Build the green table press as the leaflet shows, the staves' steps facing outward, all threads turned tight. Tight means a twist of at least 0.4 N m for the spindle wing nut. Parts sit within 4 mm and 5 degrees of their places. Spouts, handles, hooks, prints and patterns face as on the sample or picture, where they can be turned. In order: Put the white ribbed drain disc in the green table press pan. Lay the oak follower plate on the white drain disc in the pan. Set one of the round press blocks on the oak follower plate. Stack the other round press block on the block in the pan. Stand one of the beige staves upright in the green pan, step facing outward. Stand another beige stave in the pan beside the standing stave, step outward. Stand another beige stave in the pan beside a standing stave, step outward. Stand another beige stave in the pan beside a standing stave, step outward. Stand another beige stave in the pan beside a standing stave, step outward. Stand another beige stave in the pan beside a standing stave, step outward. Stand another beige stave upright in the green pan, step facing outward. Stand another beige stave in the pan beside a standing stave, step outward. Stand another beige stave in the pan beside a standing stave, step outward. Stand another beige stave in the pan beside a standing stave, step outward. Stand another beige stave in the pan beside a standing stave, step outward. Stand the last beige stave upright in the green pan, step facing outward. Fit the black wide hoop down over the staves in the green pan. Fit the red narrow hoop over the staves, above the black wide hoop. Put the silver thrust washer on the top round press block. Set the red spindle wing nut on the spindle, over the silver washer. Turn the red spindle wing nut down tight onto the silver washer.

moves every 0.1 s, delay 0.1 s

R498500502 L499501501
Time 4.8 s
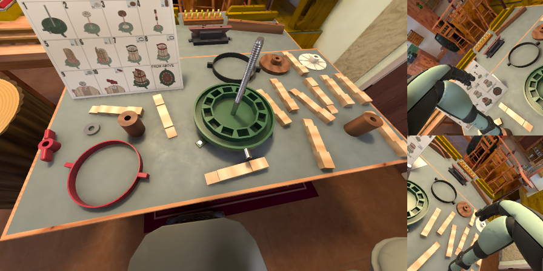C561 R586499295500600500489500599080t513490603i518589604m503590605e612493218 L488491304500600500512500401081t513510603i518411604m503410605e425481265 E493540

L499501500
Ri501500500
Rm501500500
Ri502500500m502500500
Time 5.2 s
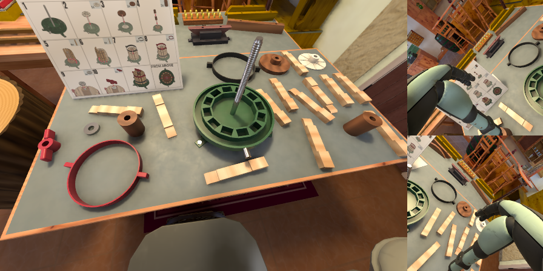C561 R585499295500600500489500599080t513490603i518589604m503590605e612493218 L488491304499600500511500401081t513510603i518411604m503410605e424481264 E493540

L499501502
hold
hold
hold
R498501503i500499500
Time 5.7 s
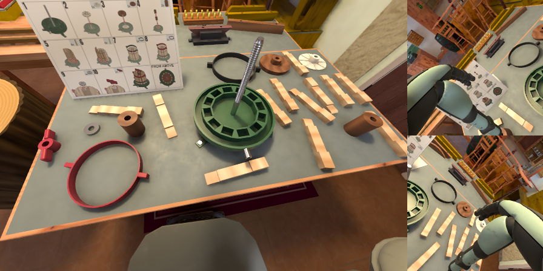C561 R586499295500600500489500599080t513490603i520589604m505590605e612494218 L488491304499600500511500401081t513510603i518411604m503410605e425481265 E493540

R498505506500499499500t500506501i500492501m500494500e509510500
R497511511501497497500t500511501m500488500e516517508
R496520518503495496500t500508501i500493501m500488500e522525517
R495527525504493494500t500505500i500495500m500495500e522527521
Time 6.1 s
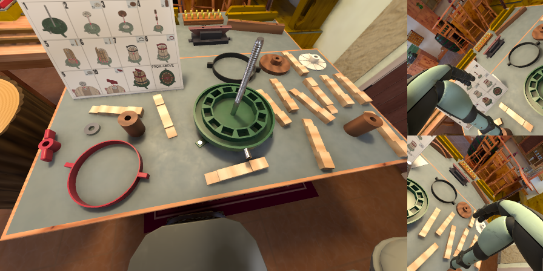C561 R585502298502600502486499599072t513497605i520582605m505582605e615496221 L488491304499600500511500401081t513510603i518411604m503410605e425481265 E493540

R493533532504491493500t500504500i500498500m500499500e517524520
R492538536505490492500t500518501i500491501m500493500e513521517
R492541537505490492500t500503500i500499500m500498500e509517512
R492541537505491492500t501515499i500492500m500491499e504509507
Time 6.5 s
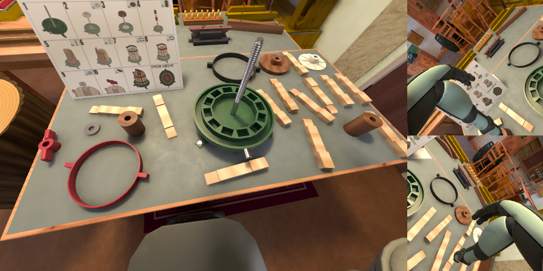C561 R584518312512599510472494596056t513507605i520576606m505576605e623508234 L488491304499600500511500401081t513510603i518411604m503410605e425481265 E493540

R493540537504491492500t500493499i500502499m500502500e501505507
R494540538504492493500e501507510
R494541539504493493500e501509514
R494540539504493493500
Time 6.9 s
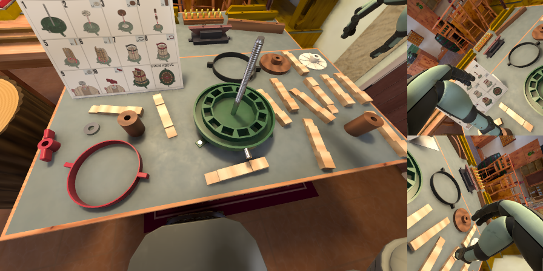C561 R582536328521596518459492591058t513505605i520575605m505575605e625514245 L488491304499600500511500401081t513510603i518411604m503410605e425481264 E493540

R494539539504493494500m500501500
R494539538504494494500e499515517
R495535535504495495500e498513514
R497529530503496496500
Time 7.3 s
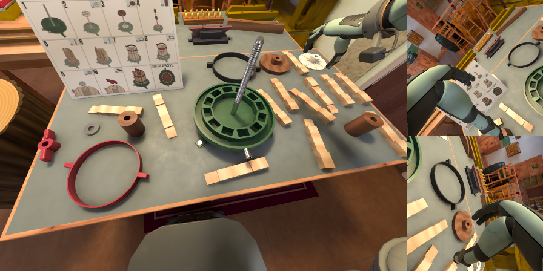C561 R580553344528593526449492585062t513502604i520576605m505577605e624525258 L488491304499600500511500401081t513510603i518411604m503410605e425481264 E493540

R499522522502497497500
R499514514502498498500
R499507507
R500503503
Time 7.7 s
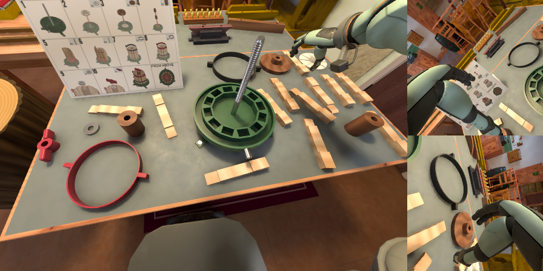C561 R579561352530591530445491583062t513502604i520576605m505577605e623532265 L489491303499600500511500401081t513510603i518411604m503410605e425481264 E493540

hold
hold
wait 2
R498501502
R498501503
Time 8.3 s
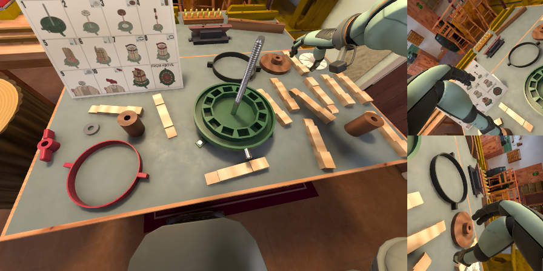C561 R579561352530591530445491583062t513502604i520576605m505577605e622532265 L488491303499600500511500401081t513510603i518411604m503410605e425481264 E493540

hold
hold
hold
R499497501 L499498500e503488489
R499489500e503489490 L499490498e503474478
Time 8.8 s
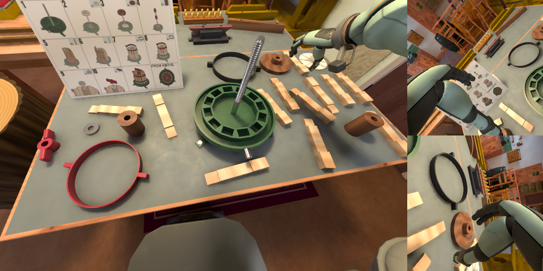C561 R579561353530591530445491583062t513502604i520576605m505577605e622532266 L488491303499600500511500401081t513510603i518411604m503410605e425481264 E493540

R499479499501500500500e503483490 L499481496501500500500e504463472
R499474499e502479490 L499475497e506461473
R498474500e501478492 L499474500e508463476
R498481502e501480492 L498480504e506469482
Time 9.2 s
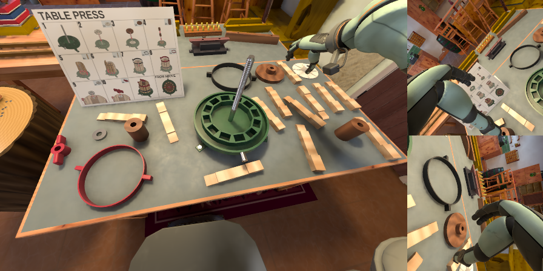C558 R578561357530590531445490583062t513502604i520576605m505577605e621537271 L488492307499600501512501401081t513510603i518411604m503410605e425478260 E493540

R498484504e501480491 L498484505e505472486
R498484504e501479491 L498484504e506472487
R499486502e501481490 L498486504e505473488
R499493502499500500500e502484490 L498492505e503475490
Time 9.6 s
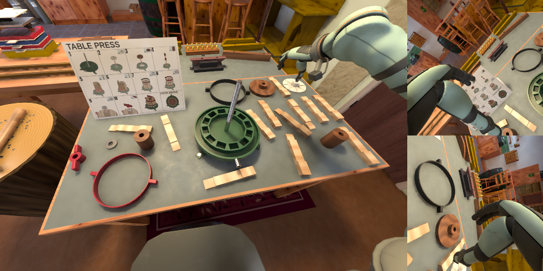C555 R577565365530590531445490583062t513502604i520576605m505577605e618543278 L487495315499600501512501401081t513510603i518411604m503410605e425479262 E493540

R499501503 L499500505499500499500
hold
hold
hold
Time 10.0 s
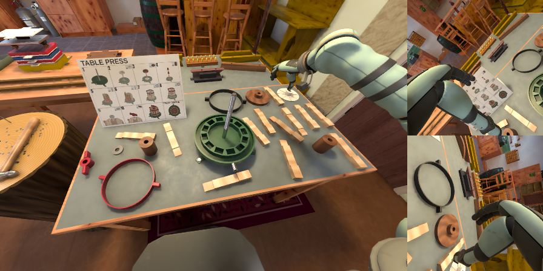C553 R576571370530591530444491583062t513502604i520576605m505577605e616547283 L486501321500600500512500401081t513510603i518411604m503410605e424481266 E493540

hold
B500499500
B500493501
L499501502 B500482503
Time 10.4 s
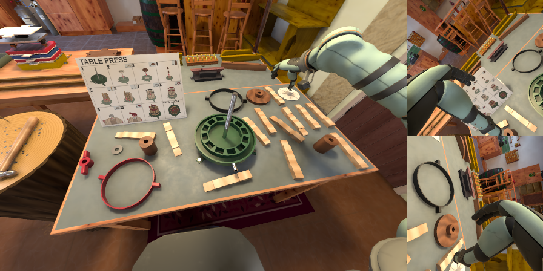C553 R576571370530591530444491583062t513502604i520576605m505577605e617547282 L486500320500600500512500401081t513510603i518411604m503410605e425481266 E493540

B500470504
L505500502500500501500 B500459505
R504502502500500500500 B500450506
B500443507
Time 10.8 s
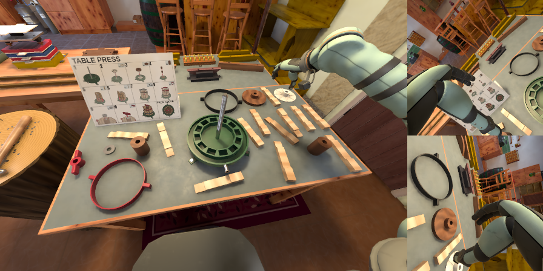C553 R577570370530591530445491583062t513502604i520576605m505577605e618547281 L487500320500600500512500401081t513510603i518411604m503410605e427481265 E493540

B500439507
B500438508
B501439508
B501442507
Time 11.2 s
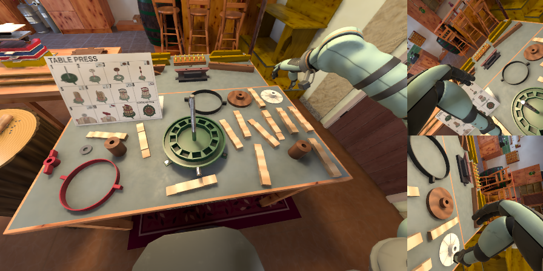C553 R577571369530591530444491583062t513502604i520576605m505577605e617547281 L487500320499600500512500401081t513510603i518411604m503410605e426480265 E493540

B501447506
B500455506
B500465505
B500476503
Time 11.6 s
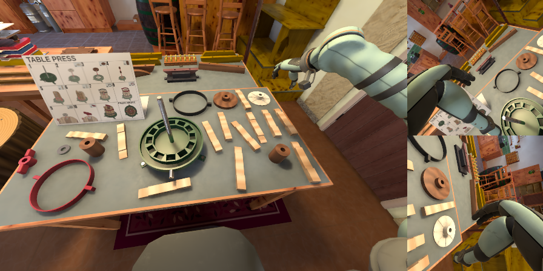C553 R577571369530591530444491583062t513502604i520576605m505577605e617546280 L487500319499600500512500401081t513510603i518411604m503410605e425480264 E493540

B501488501
hold
hold
R498500501
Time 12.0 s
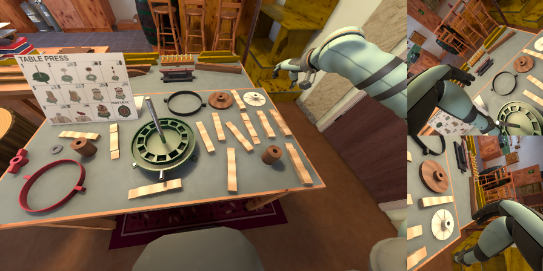C553 R577570369530591530444491583062t513502604i520576605m505577605e618546280 L487500319499600500512500401081t513510603i518411604m503410605e426480264 E493540

hold
hold
hold
hold
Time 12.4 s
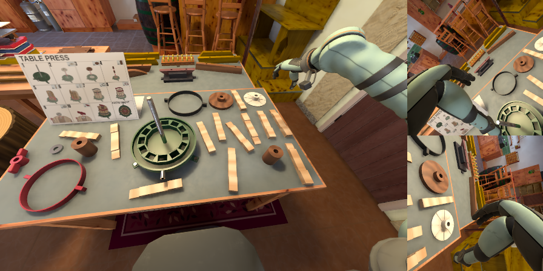C553 R578570369530591530444491583062t513502604i520576605m505577605e619546280 L487500319499600500512500401081t513510603i518411604m503410605e427480264 E493540

R499505505500499499500
R498510510500498498500
R497517518501496497500
R498523525502494495500
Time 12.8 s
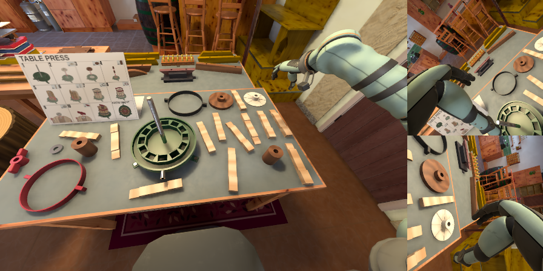C553 R578573371531590530443492582062t513502604i520576605m505577605e618548281 L488500319499600500512500401081t513510603i518411604m503410605e427480264 E493540

R497529530503493493500
R497534535504492492500
R497536537505492491500
R496536537506492490500
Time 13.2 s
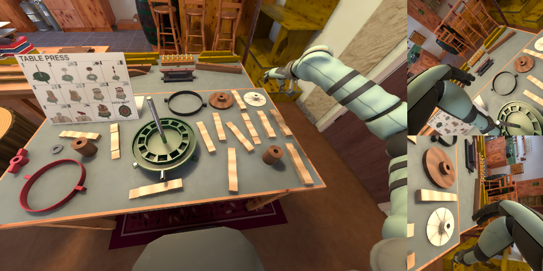C553 R577585384535586537434495575062t513502604i520576605m505577605e611557289 L488500319499600500512500401081t513510603i518411604m503410605e427480264 E493540

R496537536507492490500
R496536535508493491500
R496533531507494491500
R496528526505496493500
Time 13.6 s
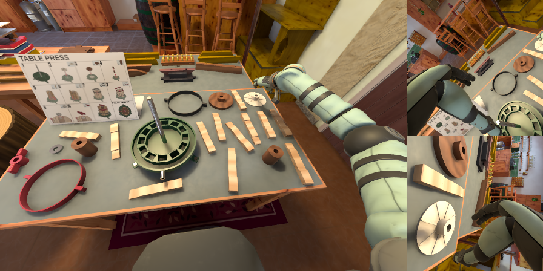C553 R576601399542577549425498566062t513502604i520576605m505577605e599566296 L488500319499600500512500401081t513510603i518411604m503410605e427480264 E493540

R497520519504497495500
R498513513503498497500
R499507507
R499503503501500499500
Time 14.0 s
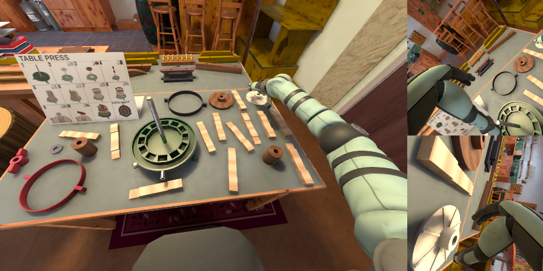C553 R575610407545570555422500563062t513502604i520576605m505577605e589569301 L488500319499600500512500401081t513510603i518411604m503410605e427480264 E493540

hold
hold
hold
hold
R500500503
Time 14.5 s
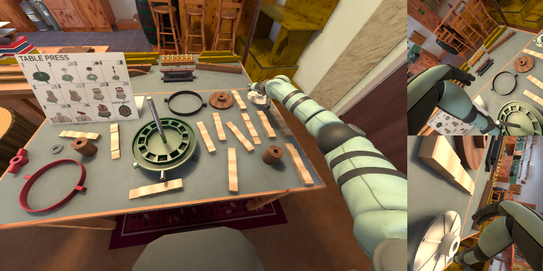C553 R575610408545569556422500563062t513502604i520576605m505577605e588570301 L488500319499600500512500401081t513510603i518411604m503410605e427480264 E493540

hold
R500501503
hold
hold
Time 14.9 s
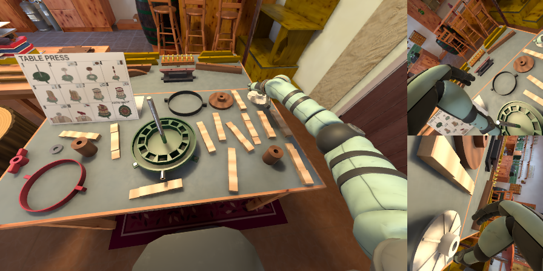C553 R575610408545569556422500563062t513502604i520576605m505577605e588570301 L488500319499600500512500401081t513510603i518411604m503410605e427480264 E493540

R503500500t500502500i500498500m500498500
R508499498500501500500t500507501i500496501m500497500
R515498495500503499500t500502500i500498500m500498500
R521497492500504499500t500508500i500496500m500497500
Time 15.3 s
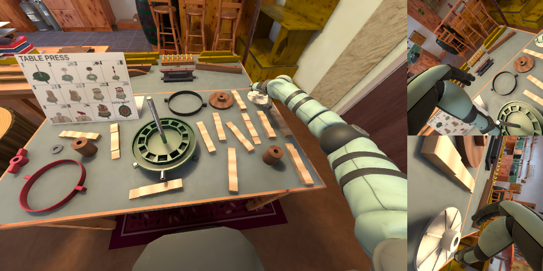C553 R578609407546569556423500564057t513505605i520574606m505575605e590570300 L488500319500600500512500401081t513510603i518411604m503410605e427480264 E493540

R527495489500504499500t500498500i500501500m500499500
R531494487501505498500t500498500m501500500
R528494488501505499500m500501500
R523495490500504499500
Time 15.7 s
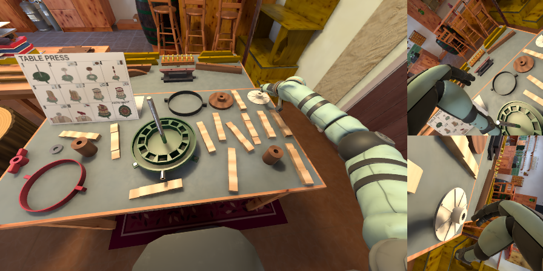C553 R590607401552567553428501569056t513505605i520574606m506574605e600569294 L488500319500600500512500401081t513510603i518411604m503410605e427480264 E493540

R516496494499503499500
R510498497500503500500
R505499499
hold
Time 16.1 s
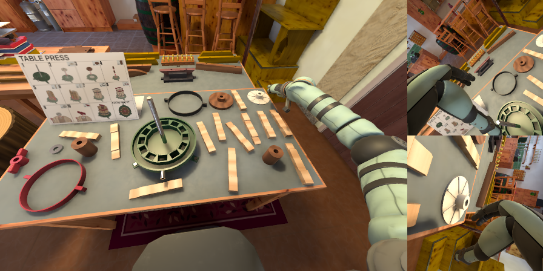C553 R597605397554567550431501572057t513505605i520574606m505574605e605568291 L488500319500600500512500401081t513510603i518411604m503410605e427480264 E493540

hold
hold
B499498504
B497491517
B495481534
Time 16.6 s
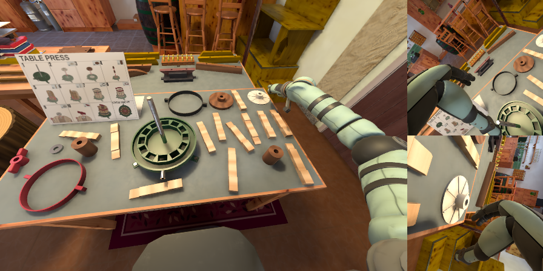C553 R597605397554567550431501572057t513505605i520574606m505574605e606568290 L488500319500600500512500401081t513510603i518411604m503410605e428480264 E493540

B493472549
B492467559
B491465563
B491466561
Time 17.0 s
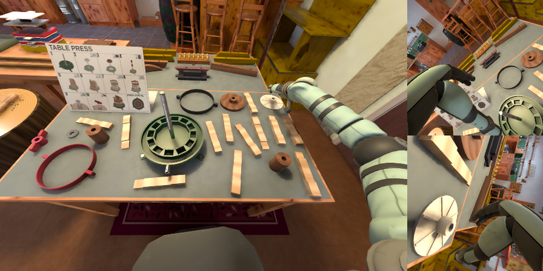C553 R599604397555567551431501572057t513505605i520574606m505574605e609568289 L489500319500600500512500401081t513510603i518411604m503410605e432479263 E493540

B491471553
B493478541
B495487524
hold
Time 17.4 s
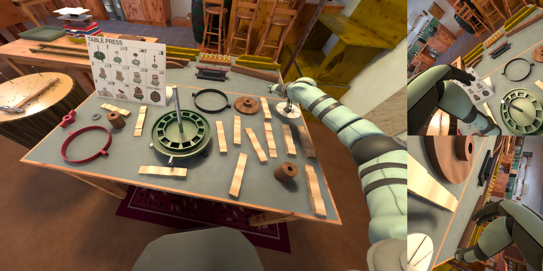C553 R599605398554567550431501573057t513505605i520574606m505574605e607568291 L489500319500600500512500401081t513510603i518411604m503410605e431480264 E493540

hold
R501501502
hold
hold
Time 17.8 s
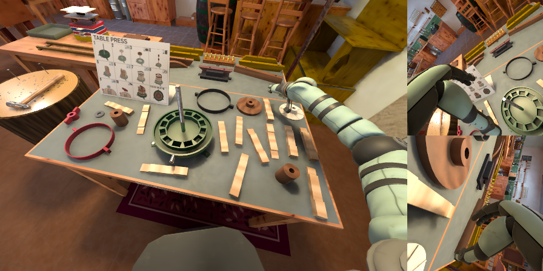C553 R599605397555567551431501573057t513505605i520574606m505574605e608568290 L489500319500600500512500401081t513510603i518411604m503410605e432480264 E493540

hold
hold
hold
hold
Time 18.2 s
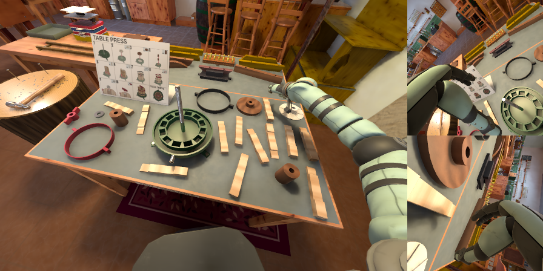C553 R599605397554567551431501573057t513505605i520574606m505574605e608568290 L489500319500600500512500401081t513510603i518411604m503410605e432480264 E493540

hold
R506503501
R512504498500501501500
R518506495499503501500
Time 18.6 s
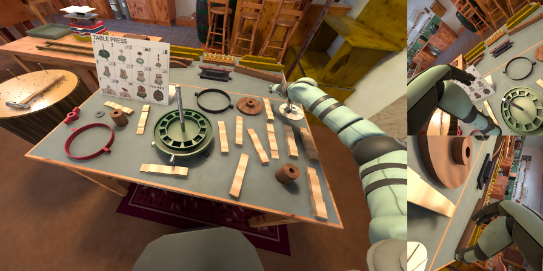C553 R600605397554567551431501572057t513505605i520574606m505574605e609568290 L489500319500600500512500401081t513510603i518411604m503410605e432480264 E493540

R523508492499505501500
R529511489499506502500
R533513486499507502500
R530513487499508501500
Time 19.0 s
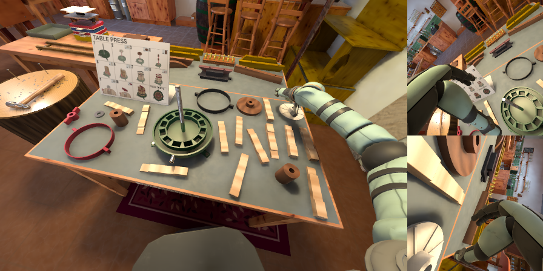C553 R610608393556569546436501577057t513505605i520574606m505574605e613568286 L489500319500600500512500401081t513510603i518411604m503410605e432480264 E493540

R525512490500507500500
R518510494500505501500
R512507497500504501500
R507504499
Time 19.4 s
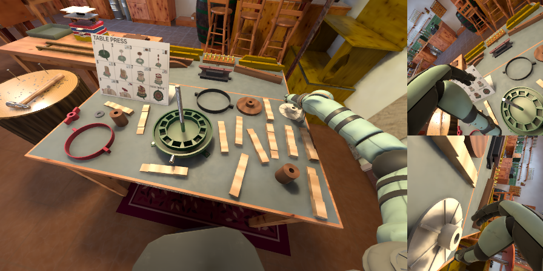C553 R620612387560570540444500583057t513505605i520574606m505574605e616569281 L489500319500600500512500401081t513510603i518411604m503410605e431480264 E493540

hold
hold
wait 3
R502503502
R503503502
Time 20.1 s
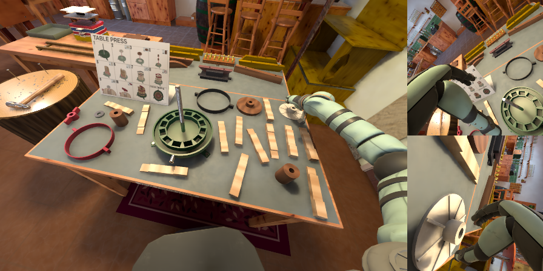C553 R622613386560569539446500584057t513505605i520574606m505574605e617570280 L489500319500600500512500401081t513510603i518411604m503410605e432480264 E493540

hold
hold
hold
R501508502t500504500i500497500m500495500
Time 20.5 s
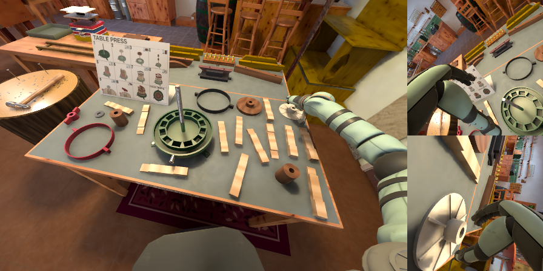C553 R622613386560569539446500584057t513505605i520574606m505574605e617570280 L489500319500600500512500401081t513510603i518411604m503410605e432480264 E493540

R500514502499500500500
R500516502i500497500m500495500
R501515502t500504500i500496500m500495500
R502510502i500496500m500495500
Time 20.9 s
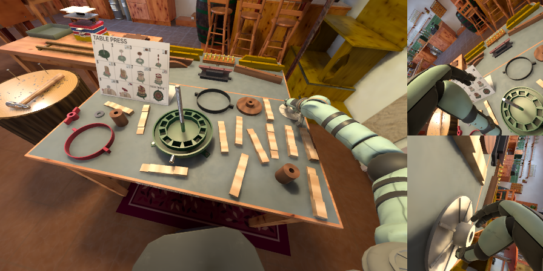C553 R622618386560570539446500584050t513508605i520572606m505569605e615572281 L489500319500600500512500401081t513510603i518411604m503410605e432480264 E493540

R501506502t500503500i500496500m500495500
Rt500504500i500496500m500495500
Rt500504500i501496500m500495500
Rt500504500i501496500m500495500
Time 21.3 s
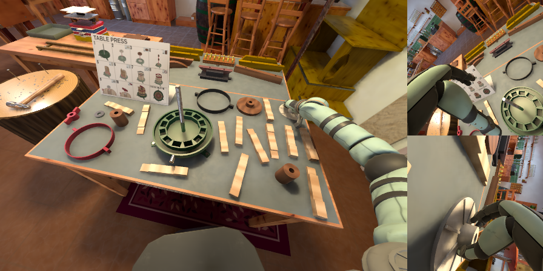C553 R622620386560570539446500584042t513512605i519569606m505563605e615573281 L489500319500600500512500401081t513510603i518411604m503410605e432480264 E493540

Rt500499500i501495500m500495500
Rm500495500
Rm500497500
Ri501495500m500500499
Ri501495500
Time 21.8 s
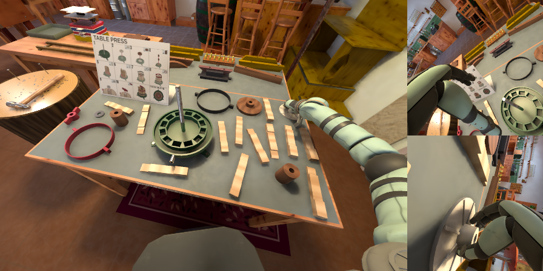C553 R622620386560570539446500584039t513511605i519566606m505558606e615573281 L489500319500600500512500401081t513510603i518411604m503410605e432480264 E493540

Ri501495500m500501500
R503502502i501494500
R503499501i501494500
R500492500500499499500i501494500
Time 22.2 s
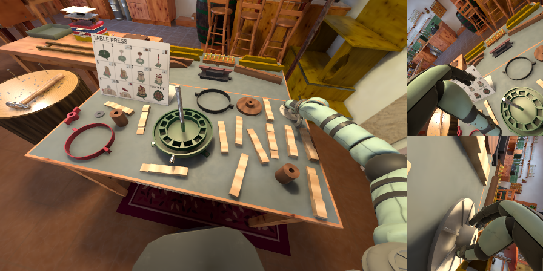C553 R622619386560570539446500584038t513509605i519562606m505559605e615573281 L489500319500600500512500401081t513510603i518411604m503410605e432480264 E493540

R496485499i500493500
R489478495502499500500i500493500
R481474491503499501500i500493500
R474471487503498501500i500493500
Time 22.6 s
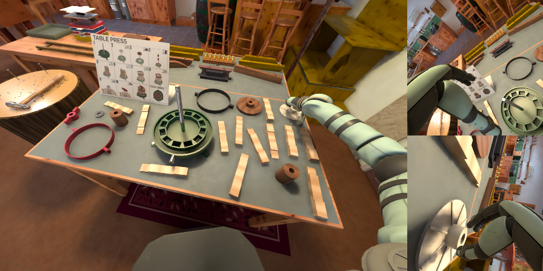C553 R619613384560568541445499583033t513511605i520554606m505559605e618570278 L489500319500600500512500401081t513510603i518411604m503410605e432480264 E493540

R469469484504497501500i500493500
R466469483505497501500i500493500
R464469482505498501500t500504499i500496499m500498499
R463469482504498501500t500513498i498494497m500494498
